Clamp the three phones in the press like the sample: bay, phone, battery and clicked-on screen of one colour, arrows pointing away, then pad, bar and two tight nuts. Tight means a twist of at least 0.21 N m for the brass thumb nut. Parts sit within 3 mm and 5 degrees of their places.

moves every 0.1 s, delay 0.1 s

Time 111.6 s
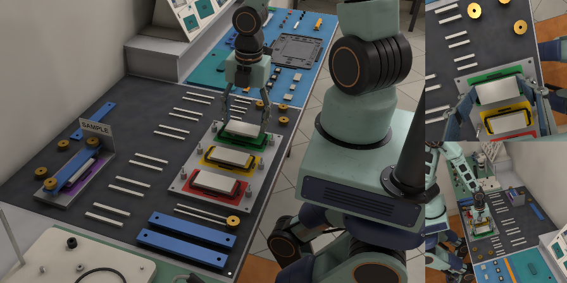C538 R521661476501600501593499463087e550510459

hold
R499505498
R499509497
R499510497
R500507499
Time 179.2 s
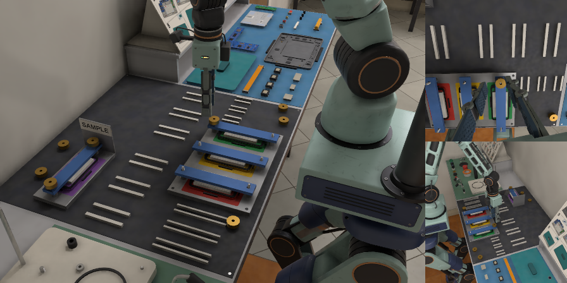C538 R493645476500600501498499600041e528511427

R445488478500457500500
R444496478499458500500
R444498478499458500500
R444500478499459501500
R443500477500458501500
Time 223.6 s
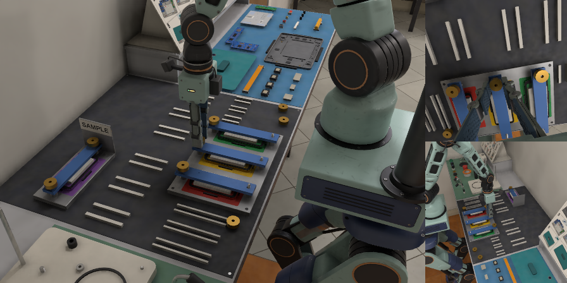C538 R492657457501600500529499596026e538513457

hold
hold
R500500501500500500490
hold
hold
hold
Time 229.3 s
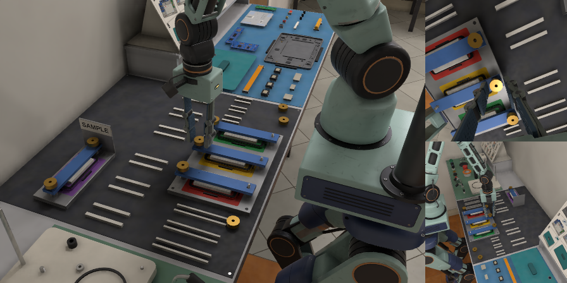C538 R492658457501600500408501540035e523514421

R500500500500442500500e506497513
R500499500500442499500
R500500500500442499500
R500500500499443500500
R501500500499442500500
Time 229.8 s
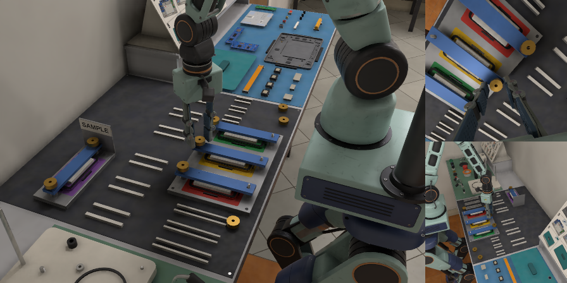C538 R492658457501600501429501429035e527512430

R500499500500441500500
R500500500500442500500
R500500500500443499500
R500500500500442499500
R500500500499442500500
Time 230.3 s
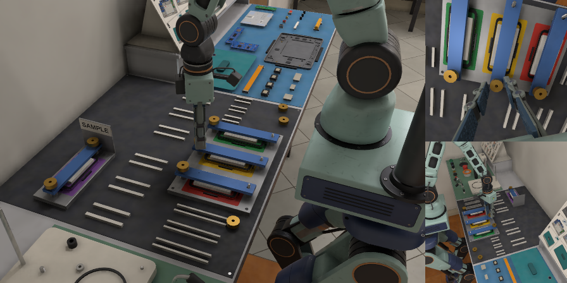C538 R492658457501600501521501402035e530511437

R500500501499442500500
R500500501500443500500
R500500500500442500500
R500500499500442500500
R500500500500443500500
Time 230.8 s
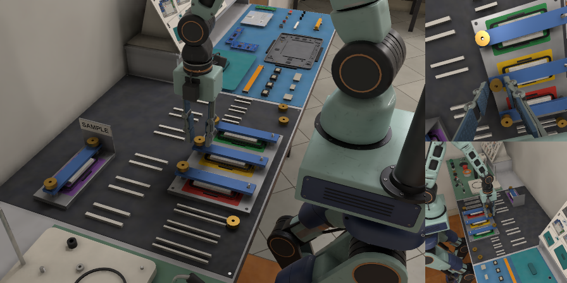C538 R492658458501600501599499483035e534511447

R500500500499441500500e505501513
R500500500499442500500
R500500500500446500500
R501500500500465500500
hold
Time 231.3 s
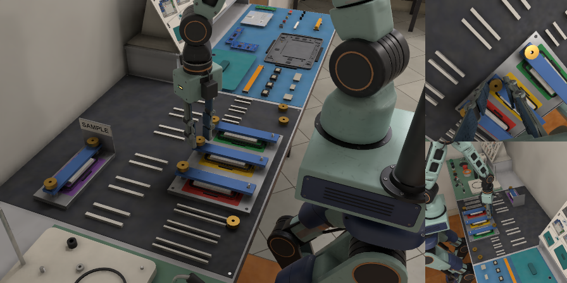C538 R492658458501600501571499571035e536512453

R500500500
hold
R500500500500501500483
R500500500500504500500
R500500500500511500500
R500500500500529500500
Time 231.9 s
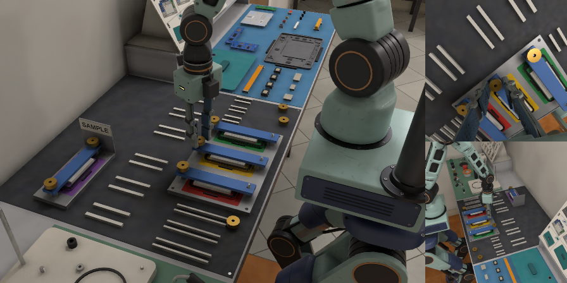C538 R492658457501600500573499569027e536512453

R500500501500548500500
R500500501501556500500
R500500501501558500500
R500500501500560500500
R500500501500559500500
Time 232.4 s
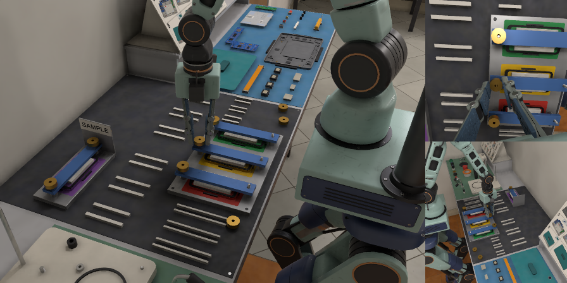C538 R492658457500600500599500483027e534511447

R501500501501558499500
R501500501501558499500
R501500501500559500500
R501500501500558500500
R501500501500558500500
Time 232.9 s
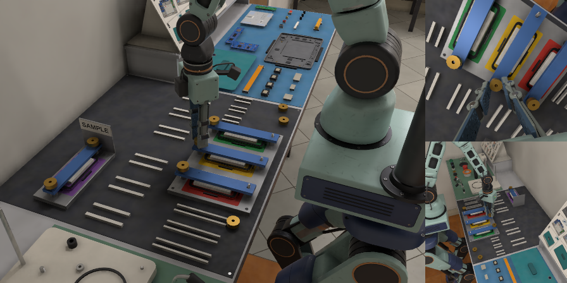C538 R492658457500600500519500402027e530511438

R501501500500557499500
R501501500500558499500
R501501500500558499500
R501501500501558500500
R501501500501557500500
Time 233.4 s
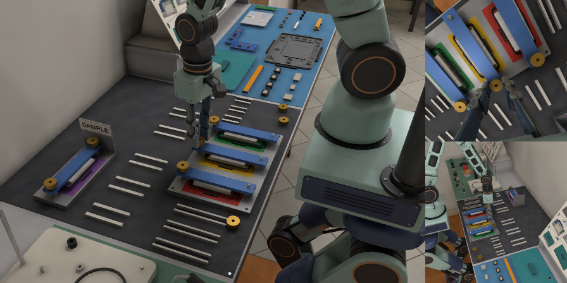C538 R492658457500600500422501438027e527512431

R501501500500558500500
R501501500500558500500e490505480
R501501500500557500500
R501501500501558500500
R501501500501557500500
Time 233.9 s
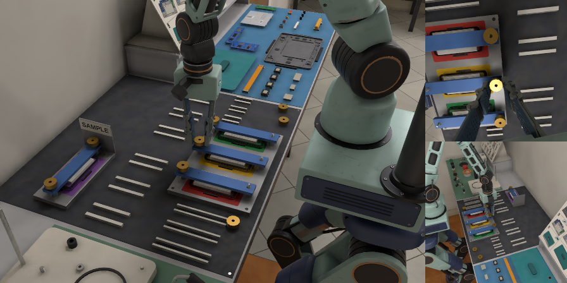C538 R492658457500600500409500541027e523514421

R500501500501557500500
R500501500501558500500
R500501500501559500500
R500501500501557500500
R500501500501558500500
